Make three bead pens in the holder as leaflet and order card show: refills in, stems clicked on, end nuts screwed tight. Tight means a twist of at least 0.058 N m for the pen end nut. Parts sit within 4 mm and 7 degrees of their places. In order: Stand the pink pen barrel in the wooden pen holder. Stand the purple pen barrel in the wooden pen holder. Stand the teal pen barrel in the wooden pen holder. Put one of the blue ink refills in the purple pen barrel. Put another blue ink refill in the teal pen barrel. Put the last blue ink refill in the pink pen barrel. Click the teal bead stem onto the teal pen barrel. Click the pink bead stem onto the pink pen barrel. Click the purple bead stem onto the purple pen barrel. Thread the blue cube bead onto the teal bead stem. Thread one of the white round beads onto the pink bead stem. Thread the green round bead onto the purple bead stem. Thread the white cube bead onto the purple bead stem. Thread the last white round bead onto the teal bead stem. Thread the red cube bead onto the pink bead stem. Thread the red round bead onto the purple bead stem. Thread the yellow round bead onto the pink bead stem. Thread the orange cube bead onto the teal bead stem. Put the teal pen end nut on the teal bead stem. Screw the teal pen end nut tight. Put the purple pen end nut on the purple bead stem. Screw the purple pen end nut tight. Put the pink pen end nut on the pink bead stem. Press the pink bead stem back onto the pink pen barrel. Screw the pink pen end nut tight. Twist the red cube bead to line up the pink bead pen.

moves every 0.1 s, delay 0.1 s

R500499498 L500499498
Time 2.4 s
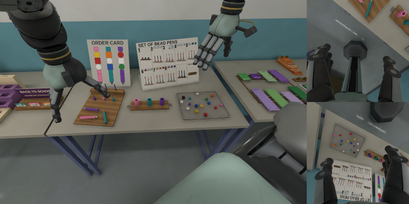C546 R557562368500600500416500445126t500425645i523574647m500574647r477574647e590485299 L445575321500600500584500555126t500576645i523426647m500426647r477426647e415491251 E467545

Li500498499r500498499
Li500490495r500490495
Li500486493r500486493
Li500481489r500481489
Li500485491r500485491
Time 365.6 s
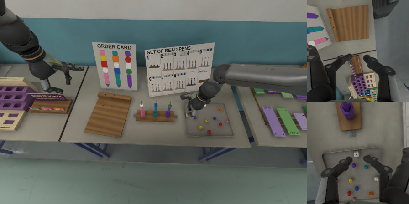C559 R549670340483598506504495600026t500477645i523602629m500521646r477603629e617563298 L409608332500600500467500406027t500523644i523400631m500478646r477398629e367524275 E502559

R501513499501501500500
R501505498
hold
R500499499
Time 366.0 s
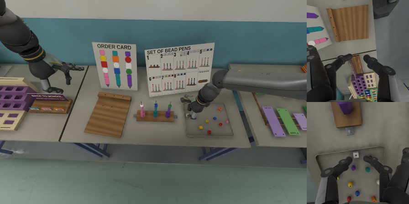C559 R551676340483598507506494600026t500477645i523602629m500521646r477603629e616566298 L409608332500600500467500406027t500523644i523400631m500478646r477398629e367524274 E502559

hold
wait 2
R499499500
hold
R500499499
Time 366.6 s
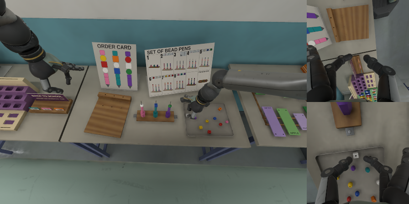C559 R550676341483598507506494600026t500477645i523602629m500521646r477603629e616566298 L409608332500600500467500406027t500523644i523400631m500478646r477398629e367524275 E502559

hold
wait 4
R500504498500499500500
R500510497
R500512496500499500500
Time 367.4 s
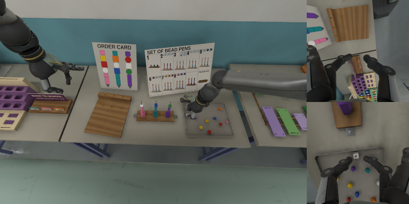C559 R550678340483598507505494600026t500477645i523602629m500521646r477603629e616567298 L409608332500600500467500406027t500523644i523400631m500478646r477398629e367524275 E502559

R501512497500499500500
R501510499
R501507499
hold
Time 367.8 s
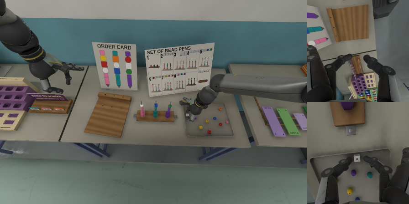C559 R550683340483598507504494600026t500477645i523602629m500521646r477603629e614570298 L409608332500600500467500406027t500523644i523400631m500478646r477398629e367524275 E502559

hold
Rt500499500
hold
Rt500501500m500499500
Rt500504500m500495500
Rt500508500m500492500
Rt500502500m500499500
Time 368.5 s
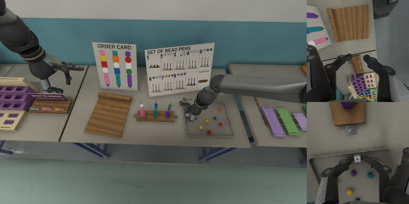C559 R550683340483598507504494600022t500479644i523602629m500519647r477603629e614570298 L409608332500600500467500406027t500523644i523400631m500478646r477398629e367524275 E502559

Rt500503499i500498502m500495498r500498501
Rt500503499i500497503m500495498r500496503
Ri500496504m500495499r500495504
Ri500494504r500494504
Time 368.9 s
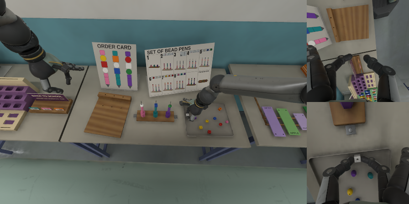C559 R550683340483598507504494600013t500483644i523600631m500514645r477599632e614570298 L409608332500600500467500406027t500523644i523400631m500478646r477398629e367524275 E502559

Ri500494505r500494504
Ri500494505r500495504
R500498499i500495503
R500487499i500498501r500497502
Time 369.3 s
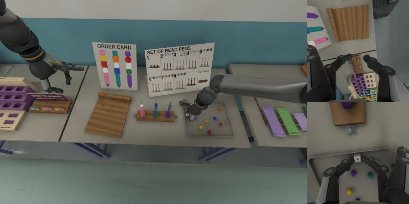C559 R550683340483598507504494600013t500483644i523594636m500514646r477593636e614570298 L409608332500600500467500406027t500523644i523400631m500478646r477398629e367524275 E502559

R498473500500499501500
R490459500499497502500i500499500e504478503
R480450499499495502500
R473447498498492503500
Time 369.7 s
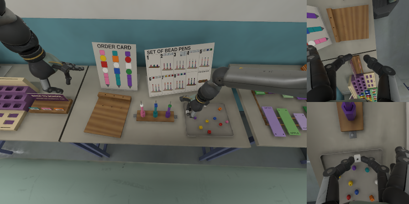C559 R547669340481598506501494600013t500483644i523591638m500514646r477590638e616565298 L409607332500600500467500406027t500523644i523400631m500478646r477398629e366524275 E502559

R469447499498491503500
R468447500499493501500e484475516
R469451499500496498500e479474519
R471458499501498497500e477475518
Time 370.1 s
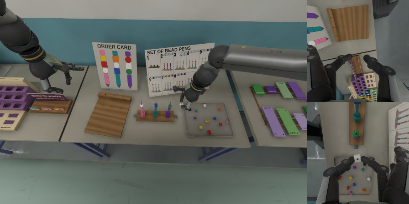C559 R536650339479598503491495600013t500483644i523590638m500514646r477590638e613555302 L409608332500600500467500406027t500523644i523400631m500478646r477398629e367524275 E502559

R475467498501499496500e476481516
R480480499501499496500
R487495498
hold
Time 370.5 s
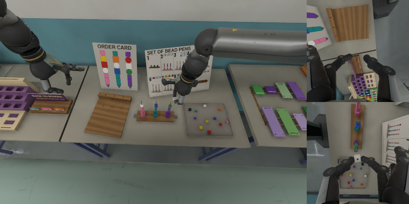C559 R525636339485599504488494599013t500483644i523590638m500514646r477590638e604547309 L409608332500600500467500406027t500523644i523400631m500478646r477398629e367524275 E502559

R500499499500500500500
hold
hold
hold
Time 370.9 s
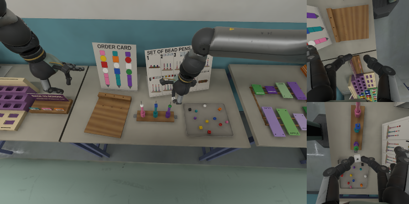C559 R524636338485599504488494599013t500483644i523590638m500514646r477590638e602546310 L409608332500600500467500406027t500523644i523400631m500478646r477398629e367524275 E502559

hold
hold
hold
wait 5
R498501497501500499500
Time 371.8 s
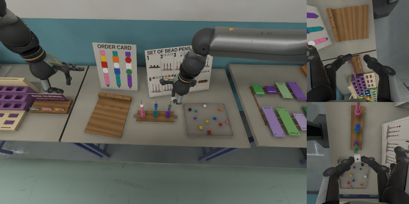C559 R524636338485599504488494599013t500483644i523590638m500514646r477590638e602546310 L409608332500600500467500406027t500523644i523400631m500478646r477398629e367524275 E502559

R494503496501501499500
R493503496501501499500
R495503498501501499500
R498504498
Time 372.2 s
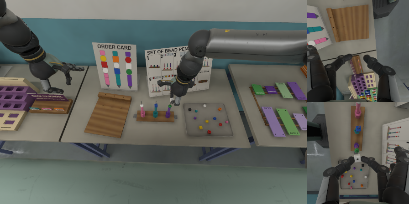C559 R522637338486599505489493599013t500483644i523590638m500514646r477590638e600547311 L409608332500600500467500406027t500523644i523400631m500478646r477398629e367524275 E502559

R502505498
R503508499
R502511499
R500512499
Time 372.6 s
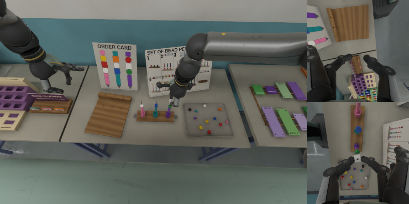C559 R521640337487599506490493599013t500483644i523590638m500514646r477590638e599549312 L409608332500600500467500406027t500523644i523400631m500478646r477398629e367524275 E502559

R500513499
R501512500501500500500
R501510500
R500508499
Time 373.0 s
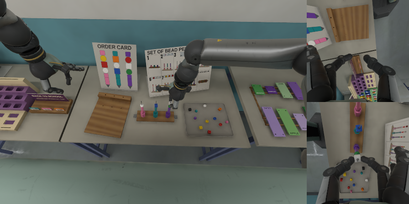C559 R521645338487599506490493599013t500483644i523590638m500514646r477590638e598552312 L409608332500600500467500406027t500523644i523400631m500478646r477398629e367524274 E502559

R500505499
R501502499
hold
Rt500501500m500496498
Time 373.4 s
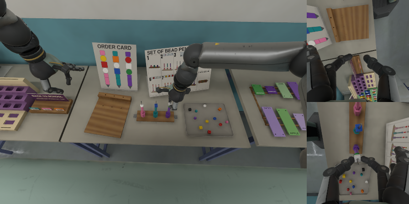C559 R521648338487599506490492599013t500483644i523590638m500514646r477590638e598554312 L409608332500600500467500406027t500523644i523400631m500478646r477398629e367524274 E502559

hold
Rm500497499
Rt500501500m500499500
Rt500500499m500501501
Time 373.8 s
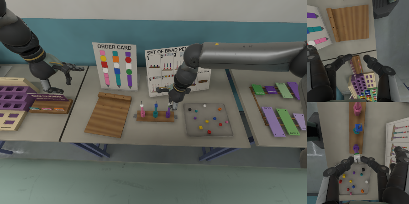C559 R521648338487599506490492599013t500483644i523590638m500513645r477590638e598554312 L409608332500600500467500406027t500523644i523400631m500478646r477398629e367524275 E502559

Rm500501500
Rt500499500m500502500
Rt500498500
Rt500496500m500503500
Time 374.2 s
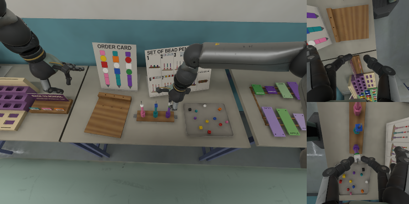C559 R521648338487599506490492599015t500482644i523590638m500515646r477590638e598554312 L409608332500600500467500406027t500523644i523400631m500478646r477398629e367524275 E502559

Ri500504498m500505500r500504497
Ri500507496r500508495
Rt500498501i500509494r500508495
Rt500498501i500507495m500502501r500507495
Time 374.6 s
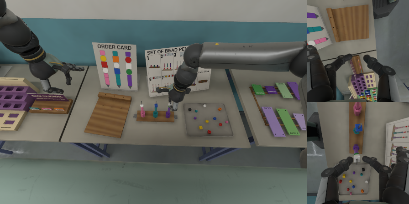C559 R521648338487599506490492599023t500479644i523594636m500520646r477595635e598554312 L409608332500600500467500406027t500523644i523400631m500478646r477398629e367524275 E502559

R500492499i500505496
R501484499r500503497
R503476500500497500500e502483500
R508475501500493500500i500501499r500502498
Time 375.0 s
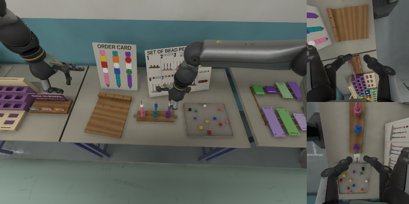C559 R521645338486599506490492599026t500477645i523602630m500522647r477601631e598552312 L409608332500600500467500406027t500523644i523400631m500478646r477398629e367524274 E502559

R525492506499483499500r500503497
R542514511499473498500
R551526514498469498500
R552529515498468499500e512504494
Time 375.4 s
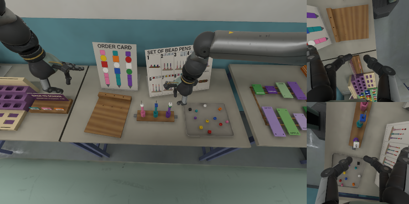C559 R529640340488599503471493595027t500477645i523602630m500522647r477600631e604547309 L409608332500600500467500406027t500523644i523400631m500478646r477398629e367524275 E502559

R552530515498466500500i500502498r500502498e507503496
R550528514499466501500e504503498
R549528512499467501500r500504496
R549527513498468502500r500504496
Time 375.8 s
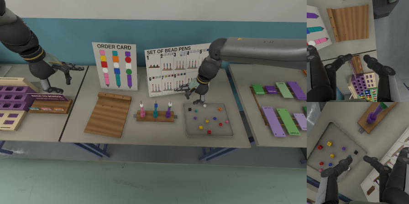C559 R553655348490599493424497565027t500477645i523601631m500522647r477599632e608549306 L409608332500600500467500406027t500523644i523400631m500478646r477398629e367524274 E502559

R546525513498470502500
R542523512499473503500
R535522510500476503500
R527521507500480502500e488519506
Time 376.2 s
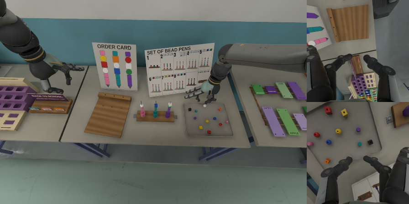C559 R573667354492599486404496526027t500477645i523601631m500522647r477600632e605553308 L409608332500600500467500406027t500523644i523400631m500478646r477398629e367524274 E502559

R515519503500487501500e489522505
R507517500499493500500e488520503
R502509500500497500500e491512504
Re496505502
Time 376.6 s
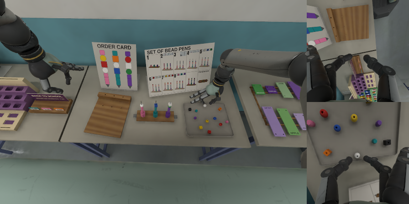C559 R580675357493598483400494505027t500477645i523601631m500522647r477600632e601560309 L409607332500600500467500406027t500523644i523400631m500478646r477398629e366524274 E502559

hold
hold
hold
hold
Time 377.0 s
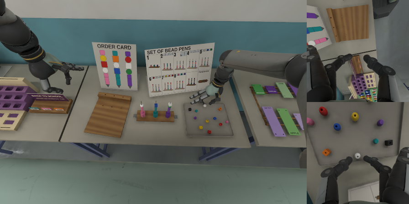C559 R581676357493598483400494504027t500477645i523601631m500522647r477600632e601561309 L409608332500600500467500406027t500523644i523400631m500478646r477398629e367524274 E502559

hold
R499499499
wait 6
R501501499
R501503499
